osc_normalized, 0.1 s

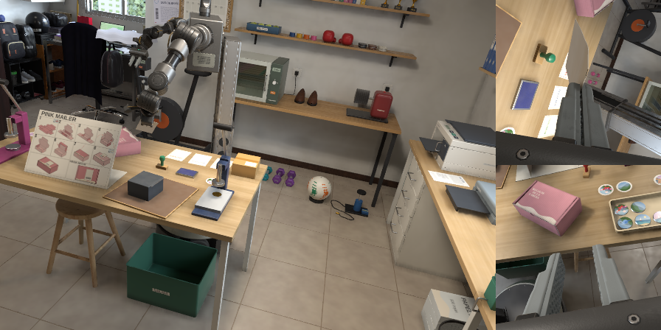R 462 -242 383, 28 76 -59, 95 -32 3, 29. L 284 646 336, 6 -76 -64, -12 -65 75, 0. Base. Camera 151 2259 914, -18 -89 -42, -98 14 13

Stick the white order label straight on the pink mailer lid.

[0.000, 0.000, 0.000, 0.000, 0.000, 0.000, 0.47, 0.025, -0.118, -0.037, -0.053, -0.012, 0.046, 1.00, 0.000, 0.000, 0.000]
